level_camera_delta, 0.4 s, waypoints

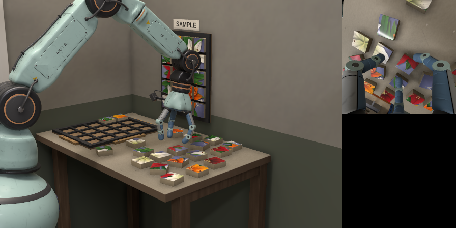R 0 481 1524, -18 97 -13, 76 22 60, 72, tips 0 -44 147, 38 22 147, -38 22 146. Base. Camera 542, 0 26 97, 100 1 0

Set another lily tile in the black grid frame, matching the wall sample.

R502504499499501500499t500500500i500500500m500500500
